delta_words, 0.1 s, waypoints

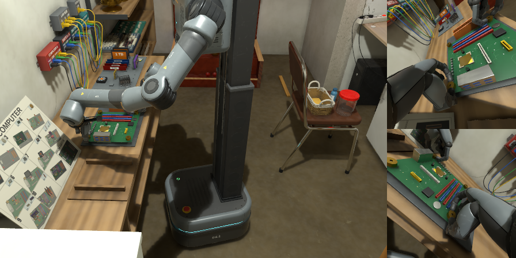R -269 842 1257, 0 100 0, -100 0 -9, 6, tips 16 31 107, 25 63 109, 6 44 65, -13 42 58. L -448 843 1069, 0 100 -1, 27 -1 -96, 5, tips 17 -32 107, 25 -63 108, 6 -44 65, -13 -42 58. Base. Camera 872, 0 60 80, 100 0 0

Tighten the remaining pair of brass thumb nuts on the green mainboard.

R right 1 tipaway 1 cw 21 close 6t500501499i500499499m500500501r500499501 L left 1 up 2 away 2 tipaway 1 cw 22 close 3t500499500i500501500m500500501r500501501 B500500500
